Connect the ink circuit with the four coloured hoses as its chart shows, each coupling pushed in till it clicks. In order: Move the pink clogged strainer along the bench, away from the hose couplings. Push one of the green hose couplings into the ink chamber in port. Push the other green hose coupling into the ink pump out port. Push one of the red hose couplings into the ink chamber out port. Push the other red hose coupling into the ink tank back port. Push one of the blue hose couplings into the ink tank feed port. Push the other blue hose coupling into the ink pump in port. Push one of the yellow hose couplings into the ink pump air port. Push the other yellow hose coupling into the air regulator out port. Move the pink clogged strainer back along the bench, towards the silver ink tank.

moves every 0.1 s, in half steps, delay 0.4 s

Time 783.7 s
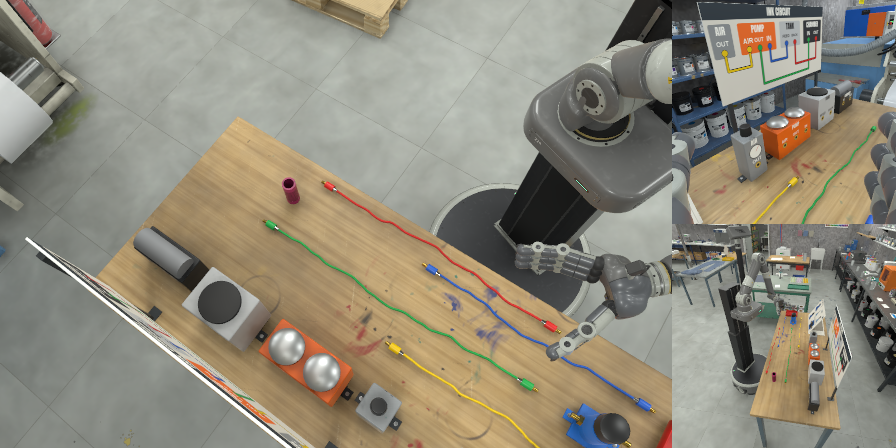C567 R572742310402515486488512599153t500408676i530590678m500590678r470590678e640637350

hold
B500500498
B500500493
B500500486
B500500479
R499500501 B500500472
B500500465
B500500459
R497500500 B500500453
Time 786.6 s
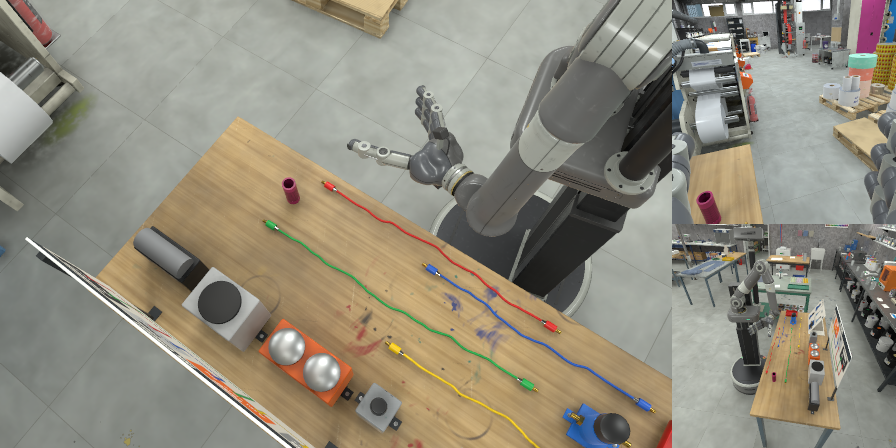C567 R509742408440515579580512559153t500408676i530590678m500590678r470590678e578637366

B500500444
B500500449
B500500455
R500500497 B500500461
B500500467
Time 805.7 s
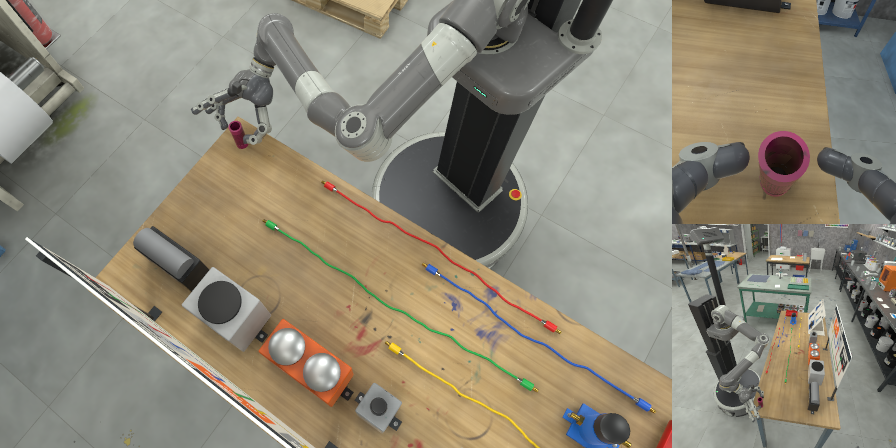C567 R408809447452564440418493557056t500459663i530619662m500538666r470618662e495751407

R500472500r500503497
R501452499t500500499
R503432497
R509420487499504499500
R523418472497510500500
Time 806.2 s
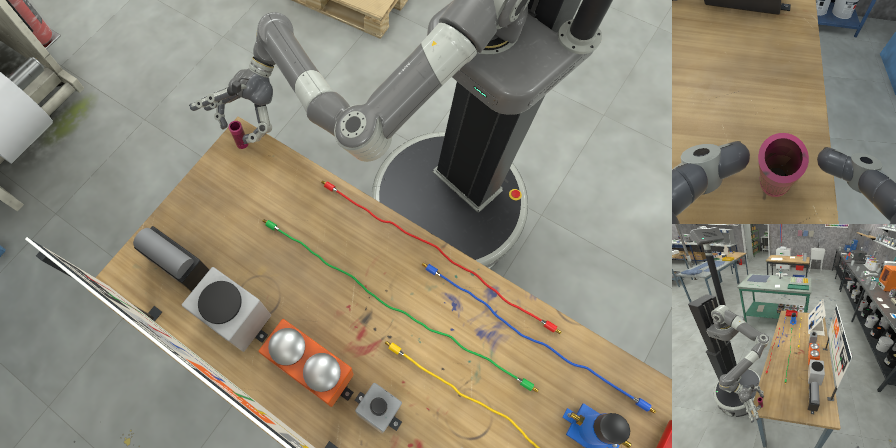C567 R408807447452564440418493557056t500459664i530624657m500538666r470622659e494751406

R535422456494514500500
R542428446493518499500
R544434440493520499500
R545436439494520500500
R546436441493520502500
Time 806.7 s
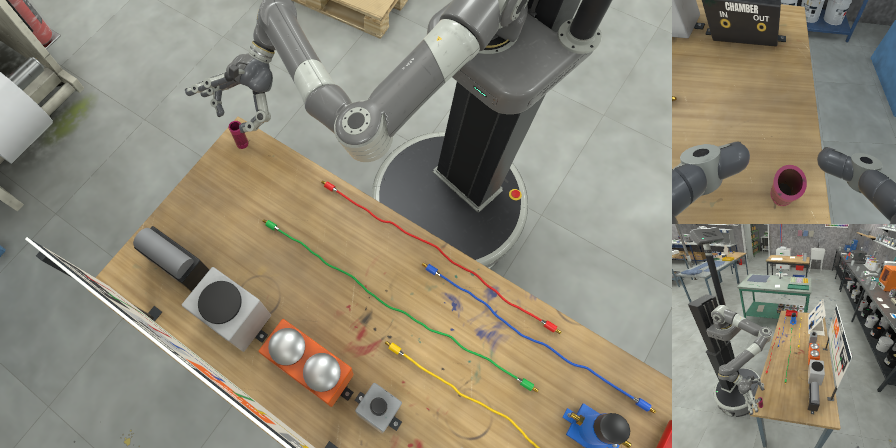C567 R411788442449563442422494562056t500459663i530625657m500538666r470622659e495738399

R544438443493520502500
R537446450494516500500
R531458460494512500500
R519472474496508502500
R508488488499504501500
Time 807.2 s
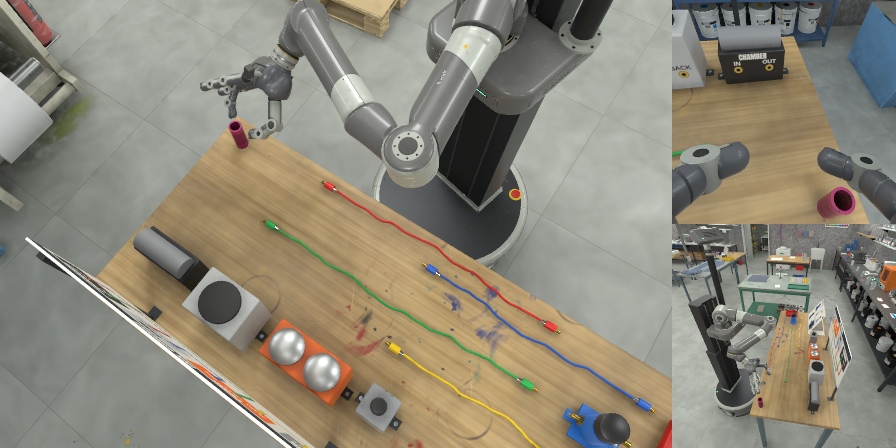C567 R424769427437559449436498577056t500459663i530625657m500538666r470622659e517730380

hold
hold
hold
hold
R499500499499500499500e500506500
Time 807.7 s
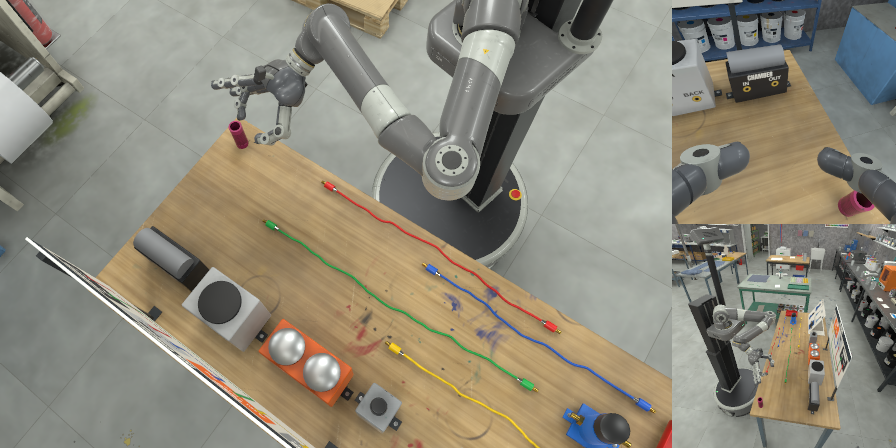C567 R430761419432557454444500583056t500459663i530625657m500538666r470622659e535730372

R499502499496502499500e499502501
R496502499491504498500e496498502
R496502499487506496500
R494504497486508495500e494492500
R493504496481510494500e494494500
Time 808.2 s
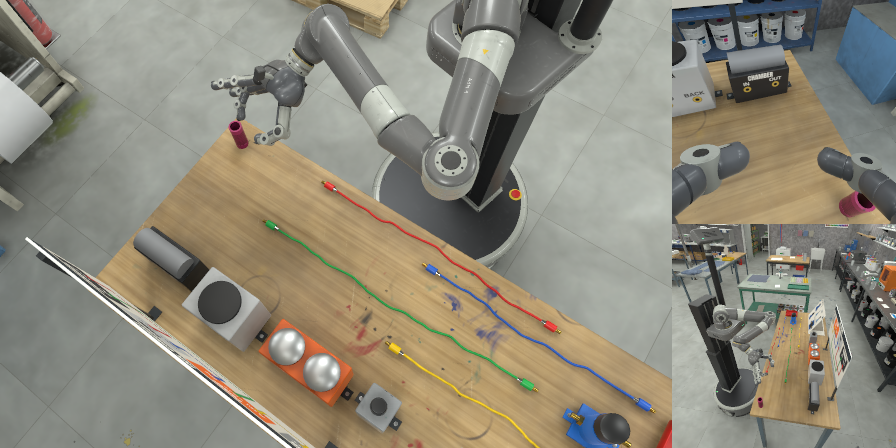C567 R429761419433557453444501583056t500459663i530625657m500538666r470622659e534730372

R493506496478510494500e492492500
R491506498474512493500e489486500
R490506496471514490500e489484500
R488506495468516490500e490486502
R488508495467516489500e489484500
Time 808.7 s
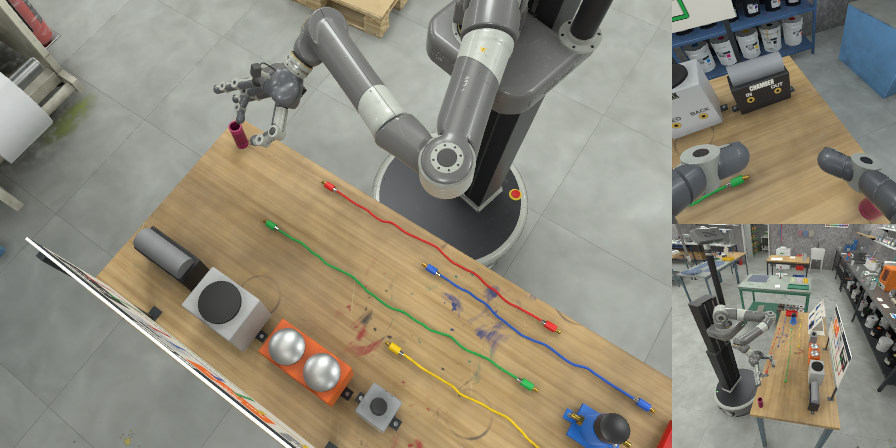C567 R428762418432554451449514585056t500459663i530625657m500538666r470622659e533729372

R488506495463518487500e486482503
R487506493458518486500e487484502
R488506492454520485500e487484505
R487506493453520484500e486480503
R487504493450520484500r500504496e480474507
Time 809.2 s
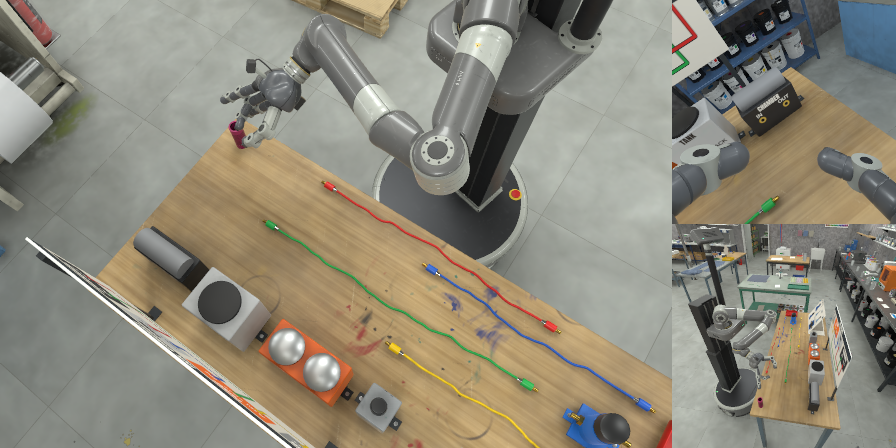C567 R425763416429545446466545582056t500459663i530625657m500538666r470622659e529724373

R487502493445520483500e482474505
R487502493444520481500e483476506
R486502495441520481500
R487500496437520480500
R487498496435520479500e489484506
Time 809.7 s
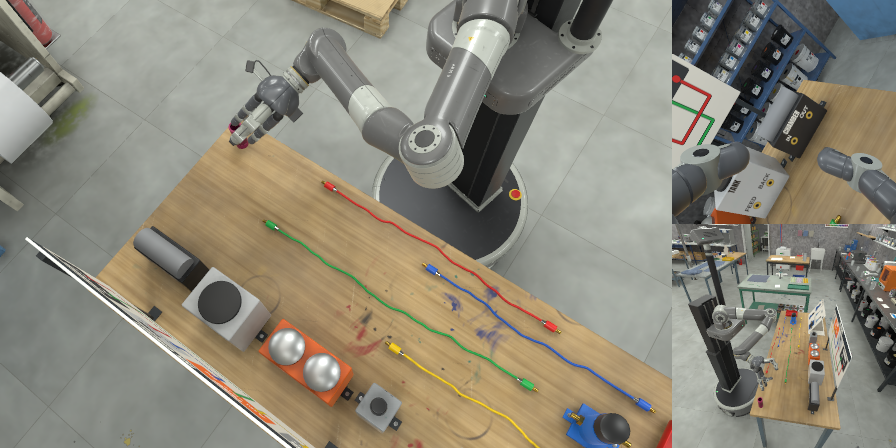C567 R421765414424530442490582556056t500459663i530625657m500538666r470622659e525719374

R489496498433520479500e503504500
R491498495431518480500e490486505
R490496499428518480500e485474511
R489494503427516482500e481466512
R494496503424516482500e481468515
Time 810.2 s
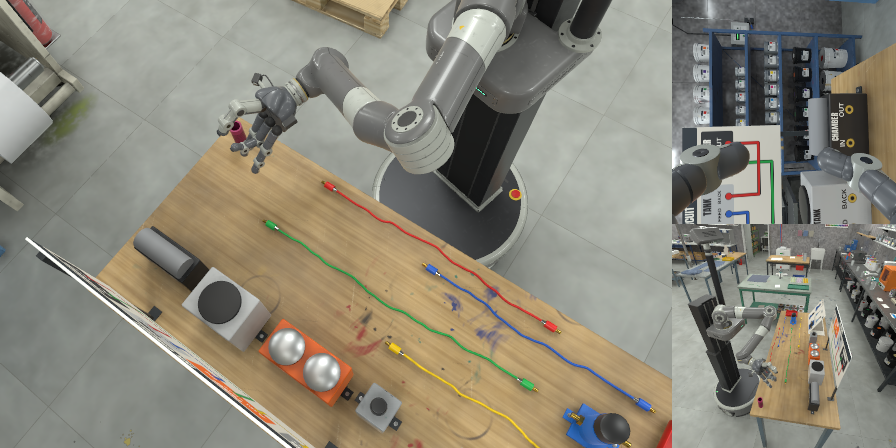C567 R417764413417511445514599498056t500459663i530625657m500538666r470622659e519709377

R496492502423516484500
R496494504420514486500e485468513
R495496506417514487500
R496502507414514487500
R497504506410514488500e482462519
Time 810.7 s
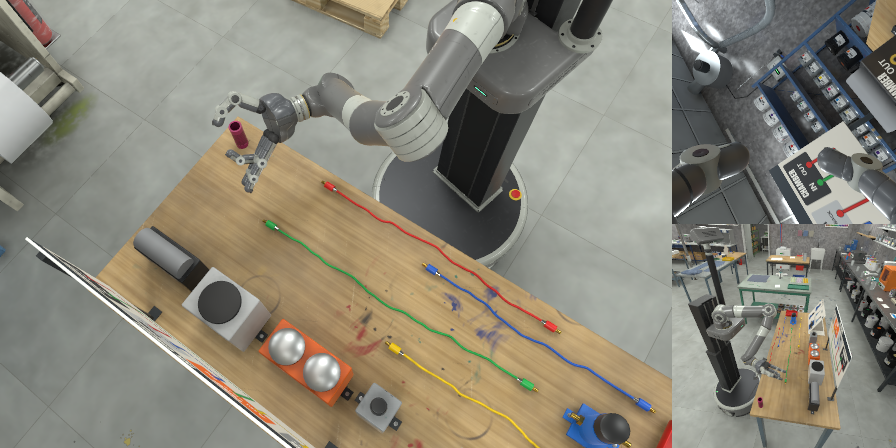C567 R415762414409492459525568431056t500459663i530625657m500538666r470622659e515702379

R500506506409516490500
R503506506409516493500e485458522
R509508502411516494500e484458526
R508508500411516497500e488458525
R511510497411516500500e490460523
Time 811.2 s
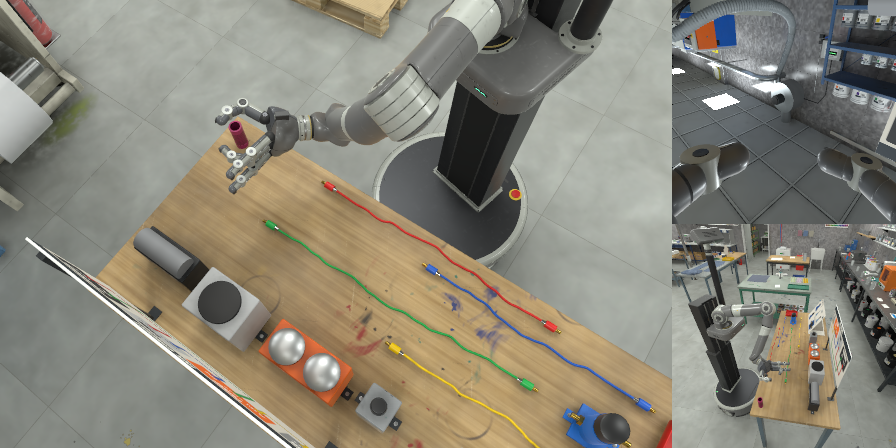C567 R414762416403480485517490402056t500459663i530625657m500538666r470622659e511692384

R515510492414516502500e490462523
R518510489415518504500e491462524
R521510486417518505500e493462526
R522510482420520508500e494466524
R524508476422520508500e497464524
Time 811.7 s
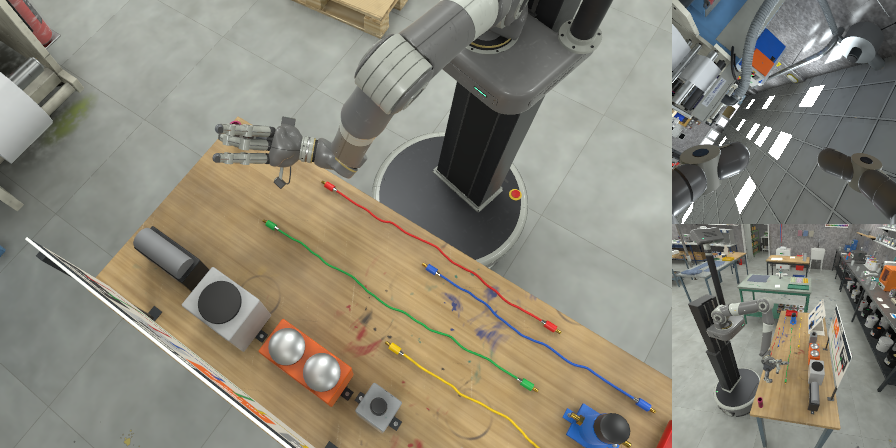C567 R416764417403485518503417444056t500459663i530625657m500538666r470622659e507681390

R526506475427520509500e498462526
R527504471430522509500e500466524
R528504469432522509500e500468524
R528502466438522508500e498470523
R528500466441522508500e500472521
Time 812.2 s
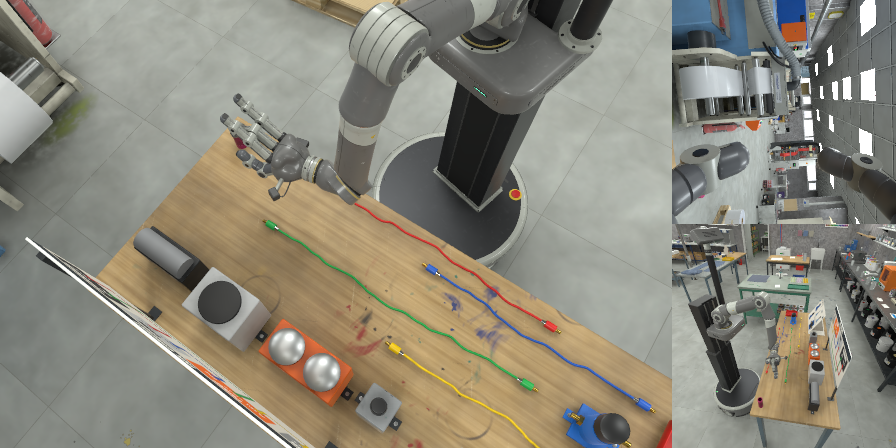C567 R423768412409503541506402519056t500459663i530625657m500538666r470622659e506671397

R527498465444522508500e502474521
R527496465449522508500e502476521
R527496465454520506500e502478518
R524494465456518506500e504478517
R524492468461518505500e502480515
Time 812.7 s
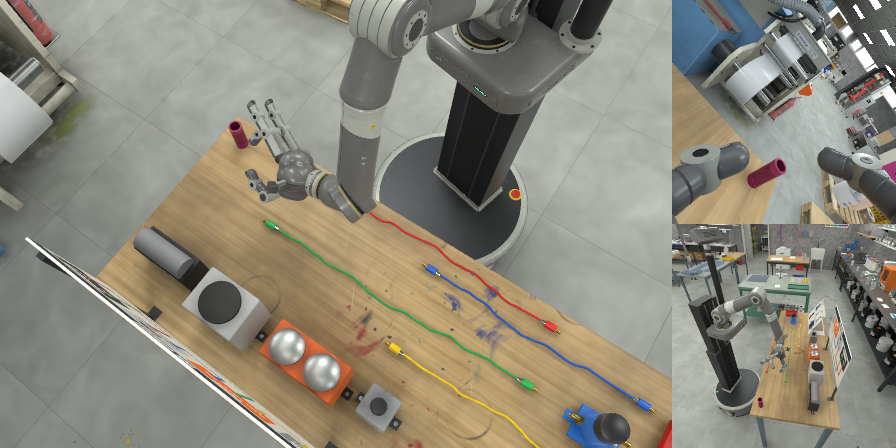C567 R430769404417522551521429567056t500459663i530625657m500538666r470622659e506662403

R523492469466518504500e502484515
R520494472469516504500e502486513
R517494475473514503500e503486511
R515492478479512502500e502488510
R513494482482510502500e500492508
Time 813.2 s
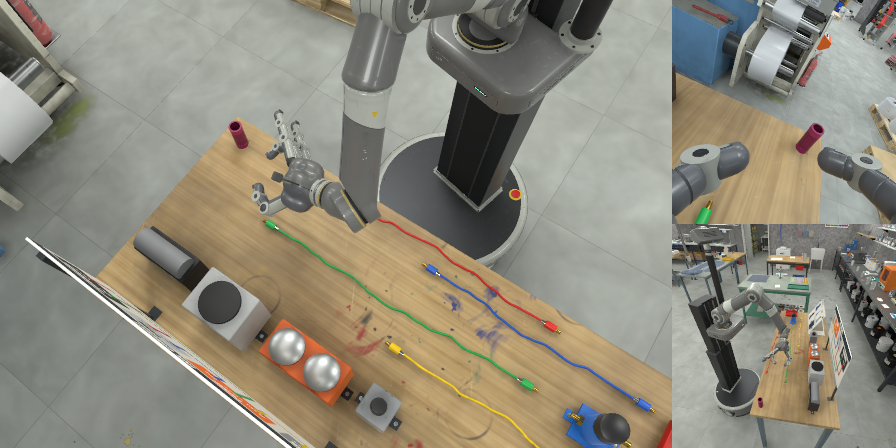C567 R439767394425542552542469585056t500459663i530625657m500538666r470622659e506656408

R511496485485508502500e502492507
R507496490490506502500
R505496494494504500500
hold
R500500500
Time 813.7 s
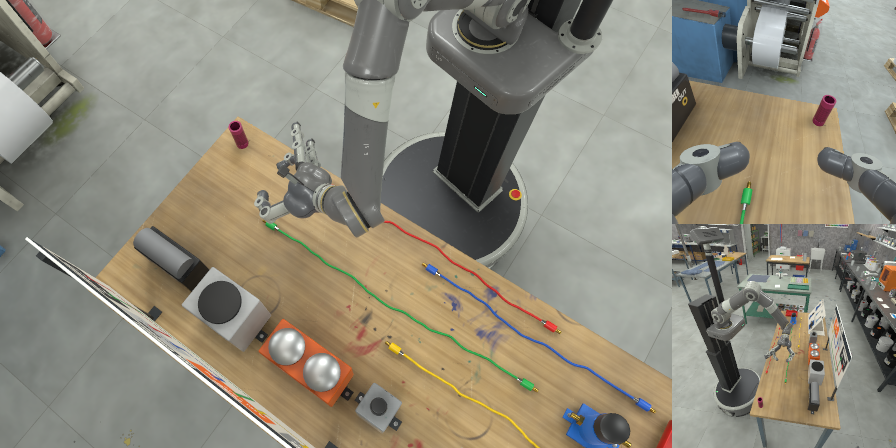C567 R443766388430551551552488584056t500459663i530625657m500538666r470622659e507653411

hold
hold
R499504499499500499500m500499499r500503498
R497524497495502493500t500509494m500491494
R494548495492504488500t500512495m500488495
R488572492491508486500m500489496e462542497
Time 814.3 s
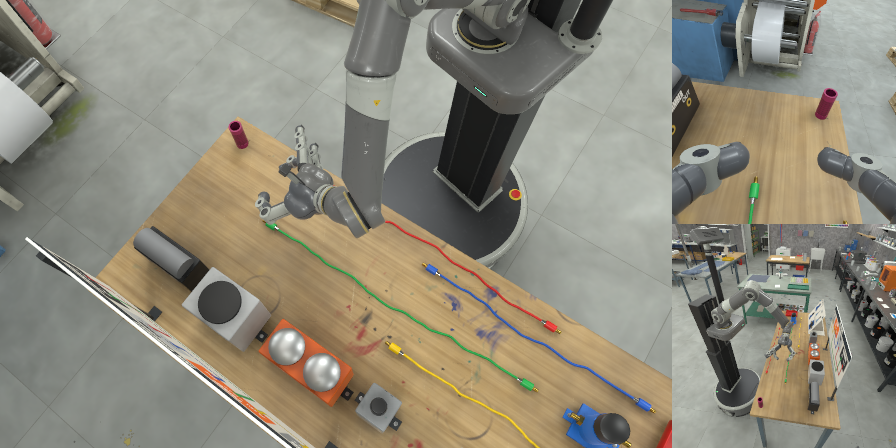C567 R444766386431553550555493583056t500459663i530625657m500538666r470622659e508652411

R487588488489510485500t500506498m500494499e456556495
R488596486489510485500e457566491
R488598486490510488500t500492503m500497499e460570488
R490594488491510486500t500501501m500499500e463570490
R488586489494508486500t500503500m500501500e467568494
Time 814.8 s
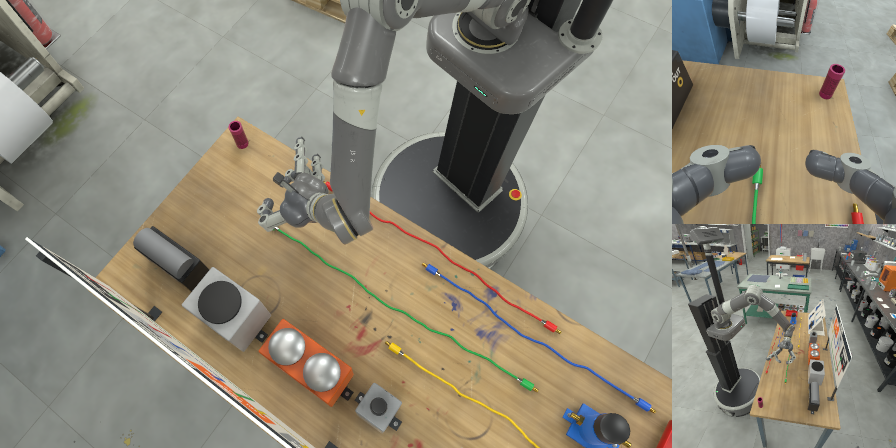C567 R443778385439561550559492581033t500470658i530625657m500527660r470624657e503657411

R491570492494506489500m500501500e474556498
R494548495495504493500
R497522497
R500506500499498499500
R500500500
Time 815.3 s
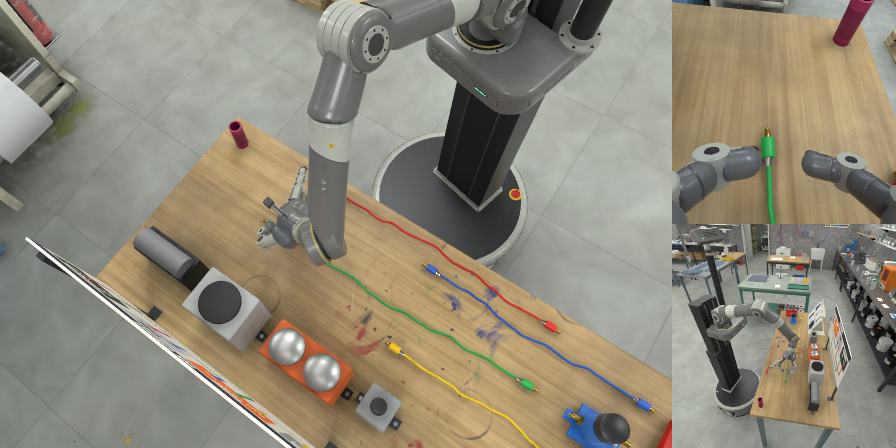C567 R440804381453572551565489575031t500471658i530625657m500525660r470625657e492677407

hold
R499502501
R493514505
R486528509
R484540512
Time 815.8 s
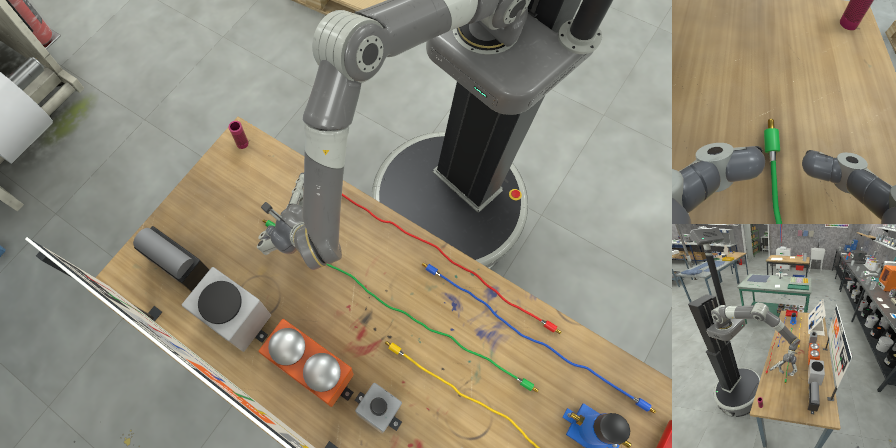C567 R439809381455574550566489575029t500473658i530625657m500525660r470625657e490683407

R486544512
R493538507
R499528501
R500520500
R500514500
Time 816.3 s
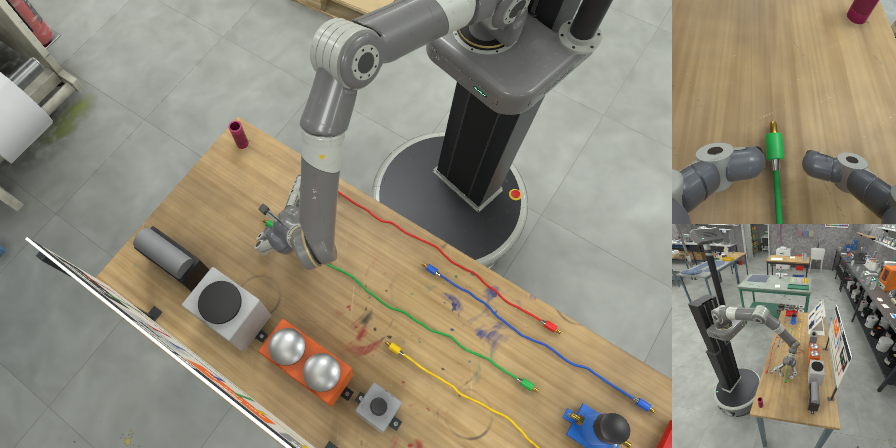C567 R436816383455574551566489575029t500473658i530625657m500525660r470625657e488687407

hold
hold
Rt500503500m500496500
R500502500m500495500
Rt500504500m500495500
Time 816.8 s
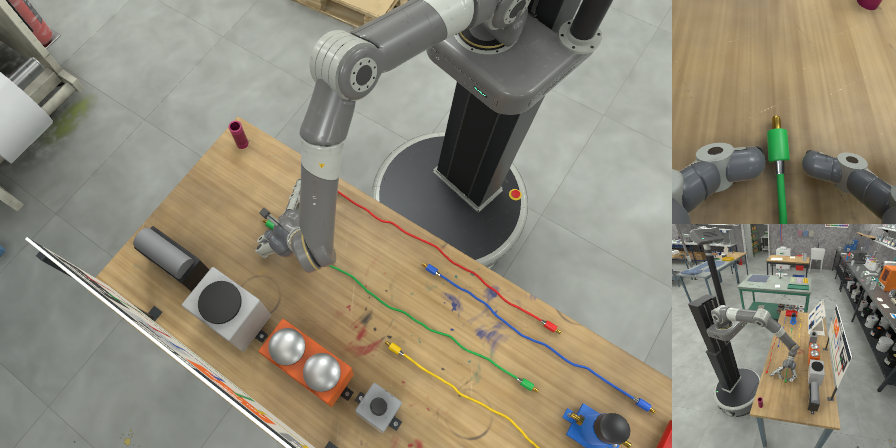C567 R435822383455574550566489575029t500473658i530625657m500525660r470625657e487693405

Rt500503500m500495500
Rt500503500m500495500
Rt500503500m500495500
Rt500504500m500495500
Rt500504500m500495500
Rt500499500m500499500
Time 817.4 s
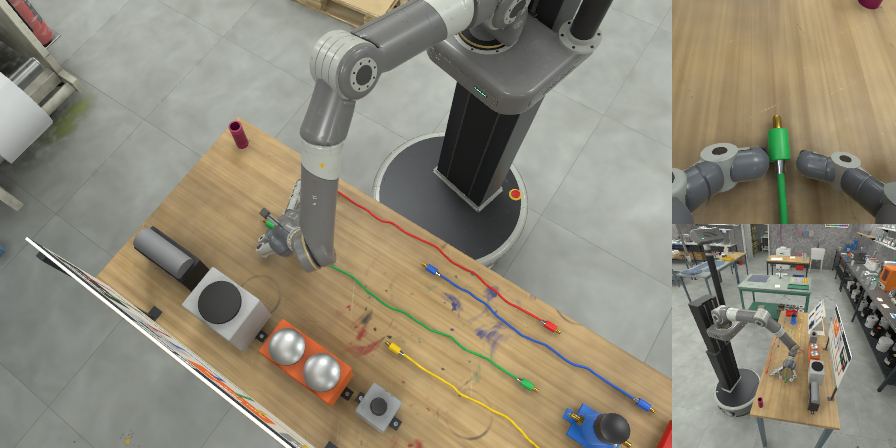C567 R436822383455574550566489575020t500476658i530625657m500519660r470625657e487693405

Rt500502498i500498502m500495497r500498502
Rt500503498i500496503m500494497r500496504
Rr500495505
Rt500504499i500497503
Ri500496503m500494497r500497503
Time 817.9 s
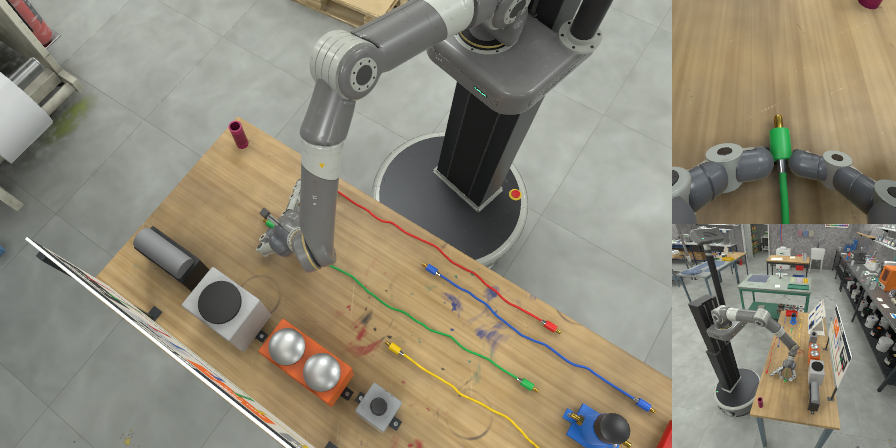C567 R436822383455574550565489575012t500479658i530625657m500514661r470625657e487693405

R499502501t500505498i500495504m500493497r500497503
Rt500504498i500498502m500494497r500499501
Rt500501499i500502498m500498499
Rt500499500i500503497m500501500r500501500
Rt500498500i500502498
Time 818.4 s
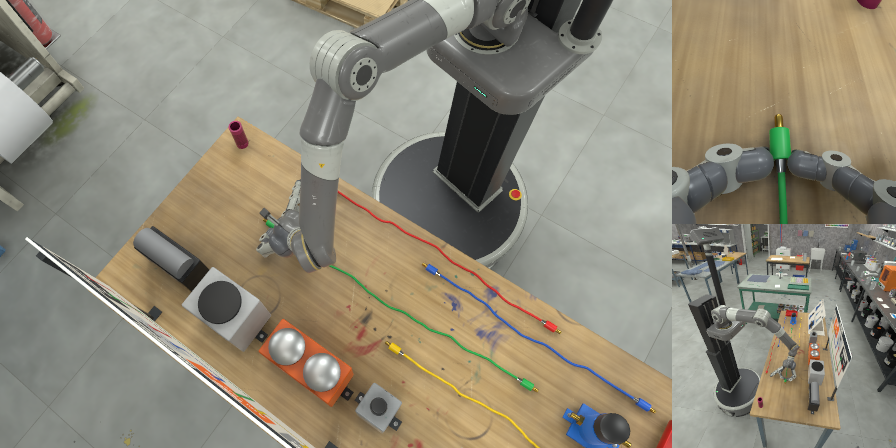C567 R436822383455574551566489575011t500479658i530620661m500513660r470623659e487693405

Ri500503498m500501500
Ri500503498r500502499
Ri500505496r500502498
Rt500505500i500507494m500496500r500502498
Rt500506501m500495500
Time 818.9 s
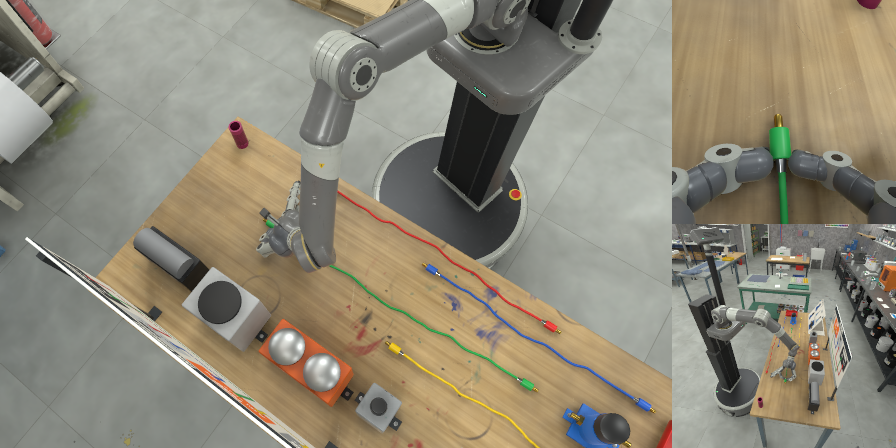C567 R436822383455574551566488575012t500479658i530616665m500514660r470622659e487693406

Rt500501501m500499500
Rt500502498i500499500m500495496r500498502
Ri500498502r500496503
Rt500504498i500498502m500493497r500496504
Rt500505498r500496504
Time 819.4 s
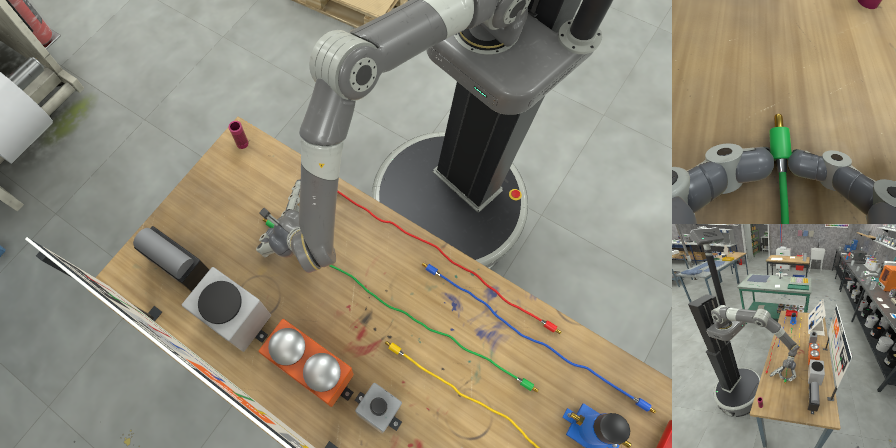C567 R436822383455574550565489575011t500480658i530623658m500514661r470624657e487693406

Ri500499501m500492497r500494505
Rt500506498r500496503
Ri500505495m500491496r500504497
Rr500508493
Rm500491495r500509492
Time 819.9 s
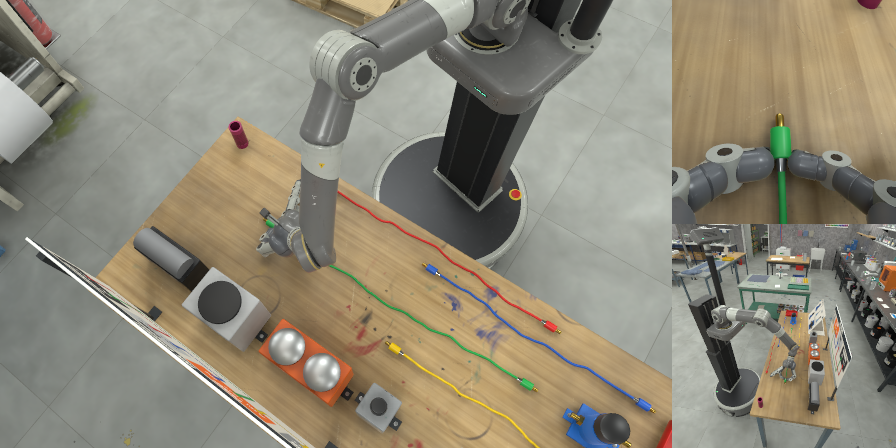C567 R436822383455574550566489575011t500480658i530621660m500513660r470623658e487693406

Ri500506495r500508492
Rr500500499
Ri500503497r500497503
hold
hold
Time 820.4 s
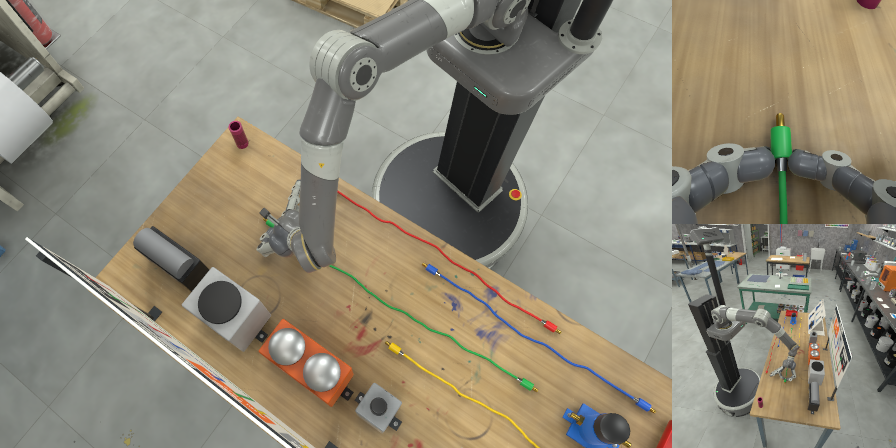C567 R436822383455574551566488575010t500480658i530622659m500514661r470625656e487693406

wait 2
R490486507500494500500
R482468516501488501500e493466523
R469452531502482504500e490450534
R458446543502474507500e493436543
R450446552502468507500e494434548
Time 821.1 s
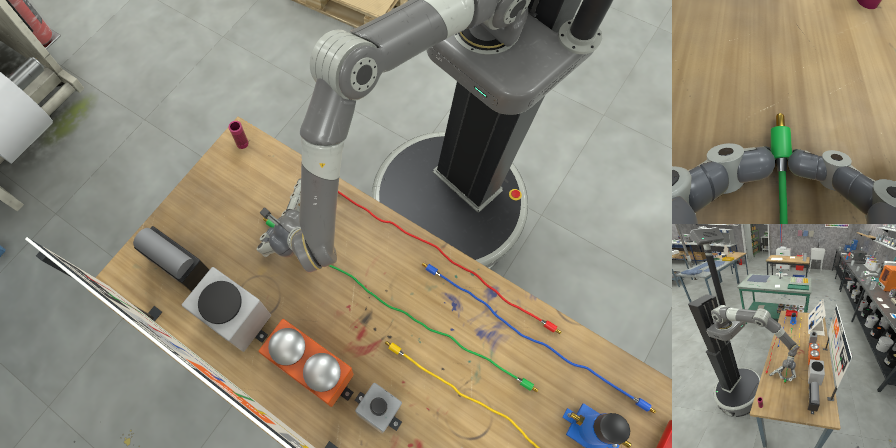C567 R436822383455574550565489575010t500480658i530626655m500514661r470625657e487693405

R449448556503466508500e494438554
R446450556503466508500e494442560
R446452556502468507500e496446561
R444452558500468508500e497448568
R445454560500466508500e498454574
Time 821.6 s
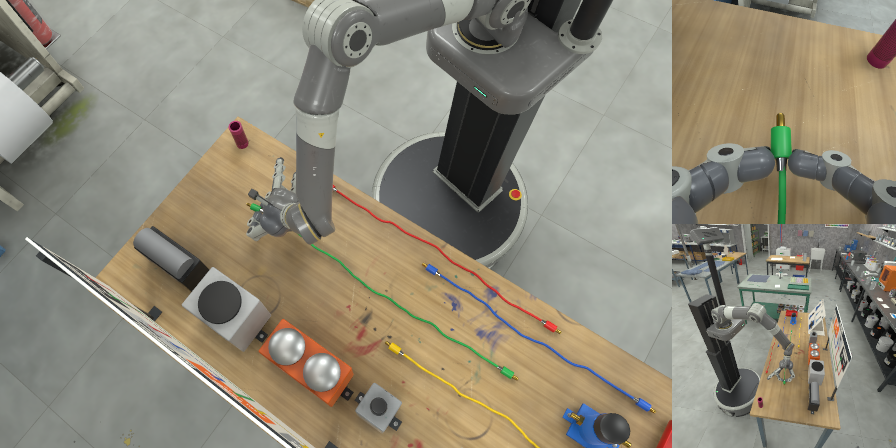C567 R426810392442571541549490587010t500480658i530626655m500514661r470625657e485679415

R443454562499466510500e498456579
R440450562498466509500e498460588
R441450565498466509500
R441448568498466509500
R442448563496466507500
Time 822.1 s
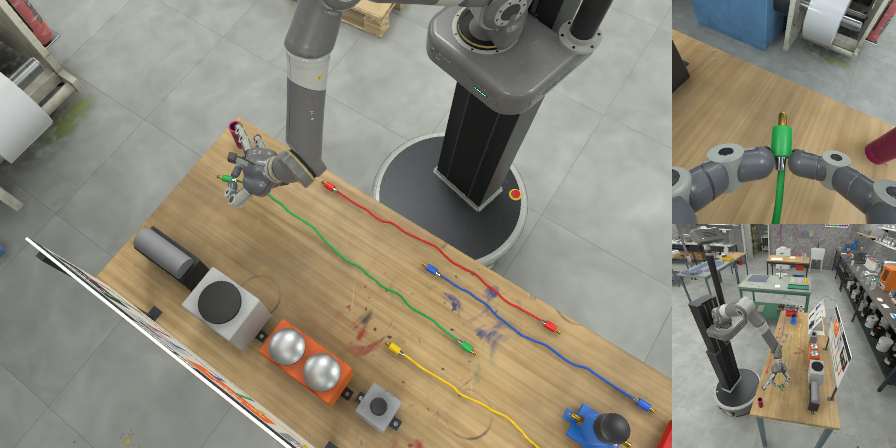C567 R410797408427565521520491598010t500480658i530626655m500513661r470625657e484664433

R446454550497466503500
R462482512499464499500
R482514467501464493500
R493538434504466490500
R501548419505468491500
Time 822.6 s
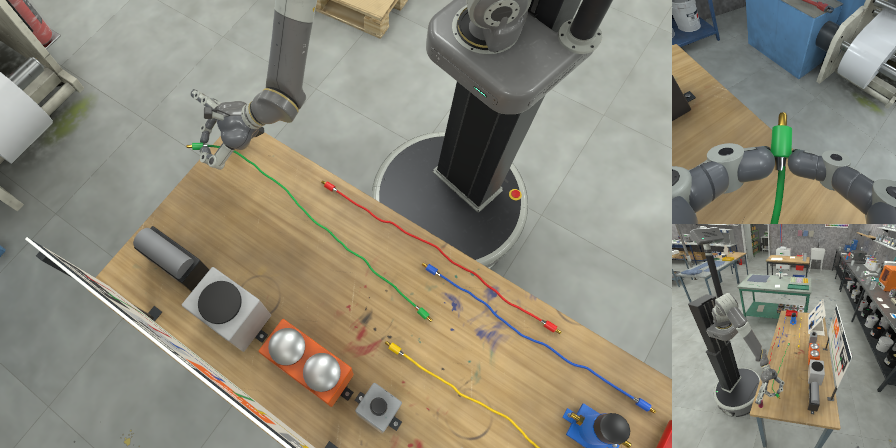C567 R394783424420559495488493599010t500480658i530626655m500513661r470625657e485655459

R508552415505468491500
R510552412505470491500
R512552413505474491500
R514552410504474493500
R514552410504476493500
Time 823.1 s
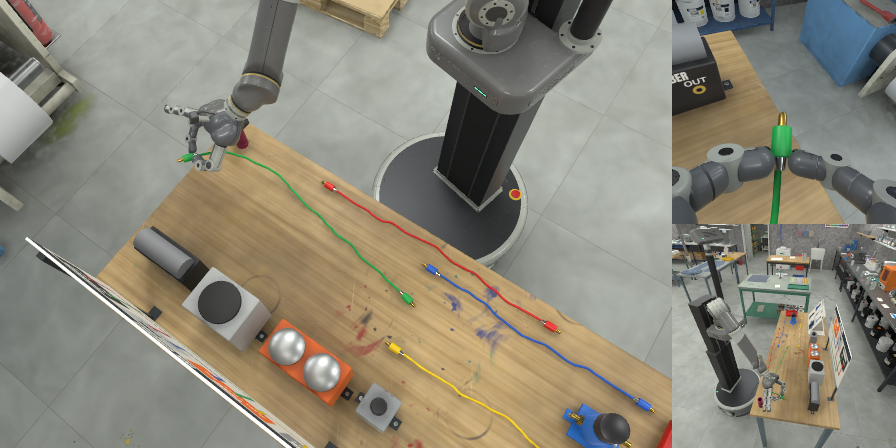C567 R389787415429564472457492590010t500480658i530626655m500513661r470625656e482660467

R515550413505478494500
R515544413505480494500
R512538422504484496500
R503526440503490497500
R497516459501494499500
